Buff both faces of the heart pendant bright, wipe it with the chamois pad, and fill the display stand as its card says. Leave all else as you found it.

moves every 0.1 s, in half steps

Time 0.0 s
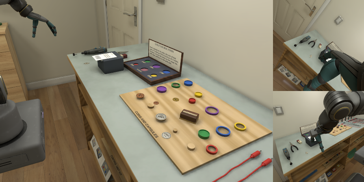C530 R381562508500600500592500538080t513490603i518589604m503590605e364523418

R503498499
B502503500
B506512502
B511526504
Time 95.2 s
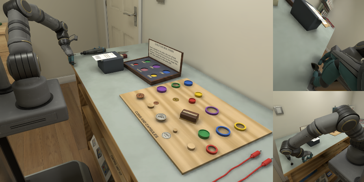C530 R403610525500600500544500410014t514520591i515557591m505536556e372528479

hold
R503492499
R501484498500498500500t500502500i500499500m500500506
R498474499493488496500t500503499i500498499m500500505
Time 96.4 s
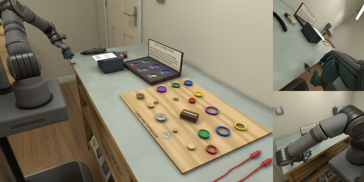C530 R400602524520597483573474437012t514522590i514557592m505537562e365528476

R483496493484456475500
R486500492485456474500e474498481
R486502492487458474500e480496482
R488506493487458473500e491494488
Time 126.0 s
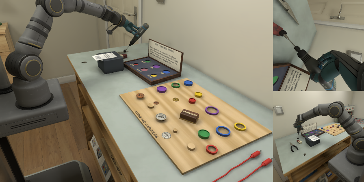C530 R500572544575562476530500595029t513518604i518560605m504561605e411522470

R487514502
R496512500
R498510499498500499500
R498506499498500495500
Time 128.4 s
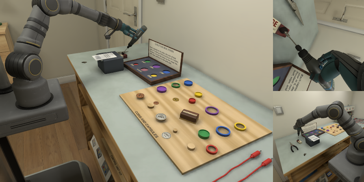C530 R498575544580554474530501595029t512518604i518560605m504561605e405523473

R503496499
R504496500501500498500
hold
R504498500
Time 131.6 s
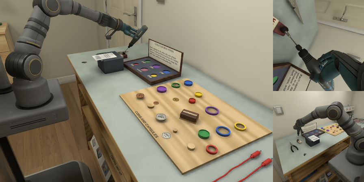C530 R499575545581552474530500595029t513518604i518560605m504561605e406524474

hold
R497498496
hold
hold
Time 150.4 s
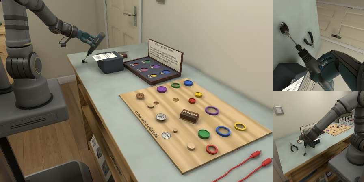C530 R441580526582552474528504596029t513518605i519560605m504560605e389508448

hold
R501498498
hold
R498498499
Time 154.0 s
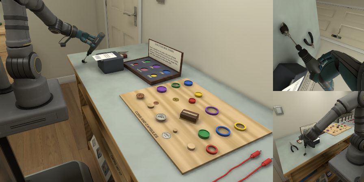C530 R440580526582552474528504596029t513518605i519560605m504560605e389508448

hold
hold
hold
hold
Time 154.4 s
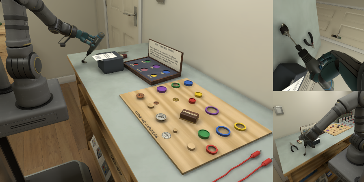C530 R440580526582552474528504596029t513518605i519560605m504560605e389508448

hold
R504500497
R505500498
R506500497
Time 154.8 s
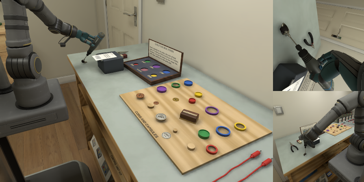C530 R440580526582552474528504596029t513518605i519560605m504560605e389508448

R506498497
hold
R505498498
hold
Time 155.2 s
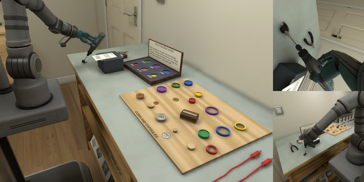C530 R441580526582552474528504596029t513518605i519560605m504560605e389508447

hold
R501498498
hold
R498498499
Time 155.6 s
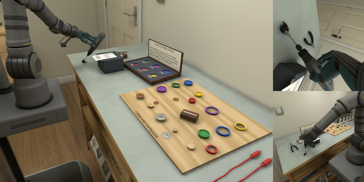C530 R441580526582552474528504596029t513518605i519560605m504560605e389508448

R497498501
R496498500
R496498500
hold
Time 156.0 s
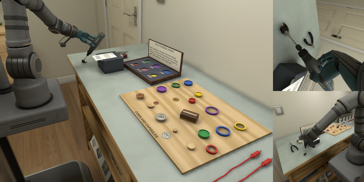C530 R440580526582552474528504596029t513518605i519560605m504560605e389508448

hold
R500498500
hold
hold
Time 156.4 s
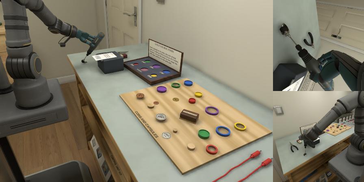C530 R440580526582552474528504596029t513518605i519560605m504560605e389508448

R503500499
R505500498
hold
R506498497
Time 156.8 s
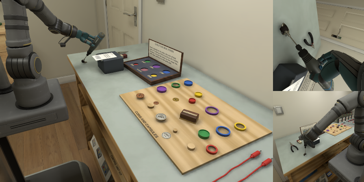C530 R440580526582552474528504596029t513518605i519560605m504560605e389508448

R506498497
hold
R505498498
hold
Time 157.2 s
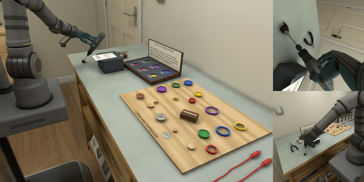C530 R441580526582552474528504596029t513518605i519560605m504560605e389508448

hold
R501498498
hold
R498498499
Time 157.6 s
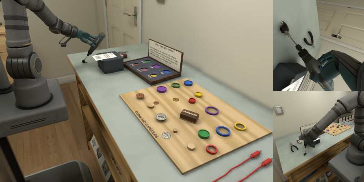C530 R441580526582552474528504596029t513518605i519560605m504560605e389508448

R497498501
R496498500
hold
R498498499
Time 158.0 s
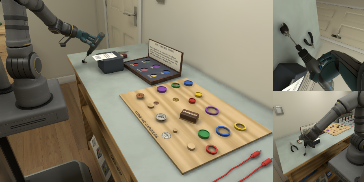C530 R440580526582552474528504596029t513518605i519560605m504560605e389508448

R498498499
hold
hold
hold
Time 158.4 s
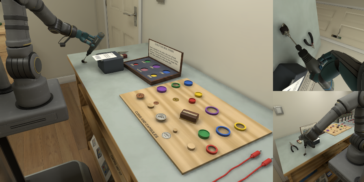C530 R440580526582552474528504596029t513518605i519560605m504560605e389508448

R503500499
R505500498
hold
R506498497
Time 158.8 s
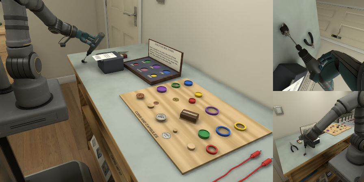C530 R440580526582552474528504596029t513518605i519560605m504560605e389508448

R506498497
hold
R505498498
hold
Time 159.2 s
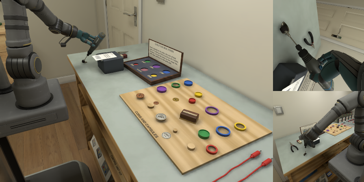C530 R441580526582552474528504596029t513518605i519560605m504560605e389508447

hold
hold
R500498500
R498498499
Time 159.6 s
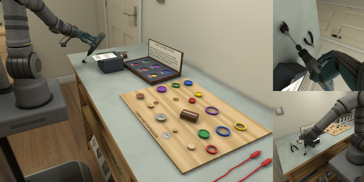C530 R441580526582552474528504596029t513518605i519560605m504560605e389508448

hold
R498498499
hold
hold
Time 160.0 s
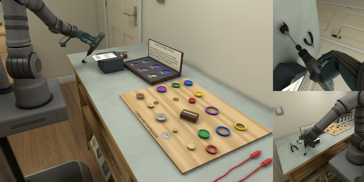C530 R440580526582552474528504596029t513518605i519560605m504560605e389508448

hold
hold
hold
R500500500
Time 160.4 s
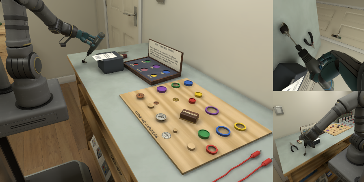C530 R440580526582552474528504596029t513518605i519560605m504560605e389508448

R498500499
hold
R498498499
hold
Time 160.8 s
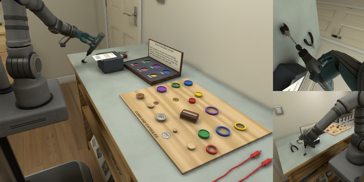C530 R440580526582552474528504596029t513518605i519560605m504560605e389508448

hold
hold
R503498499
R504498497
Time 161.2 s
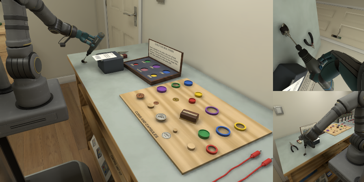C530 R440580526582552474528504596029t513518605i519560605m504560605e389508448

R505498498
R506498497
hold
R505498498
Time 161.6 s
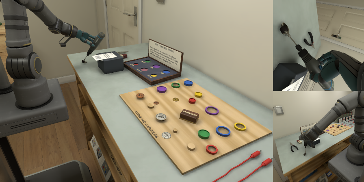C530 R440580526582552474528504596029t513518605i519560605m504560605e389508448

R505498498
hold
hold
R501500498
